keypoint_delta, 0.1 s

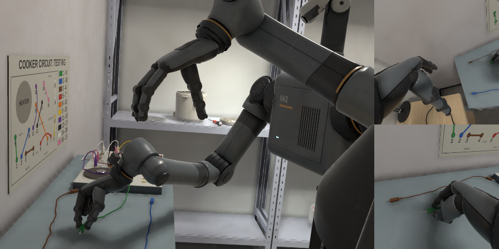R -226 428 898, -14 86 -50, -86 15 49, 0, tips 13 37 122, 24 55 125, 6 44 64, -13 42 57. L -21 96 664, 0 100 0, 93 0 36, 96, tips 17 13 122, 29 -106 123, 6 -107 125, -18 -107 121. Base. Camera 468, 1 17 99, 100 -8 0

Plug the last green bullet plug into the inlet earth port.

R492455522522510515520510511t507510498i499489496m500501499r500500500 L501500500
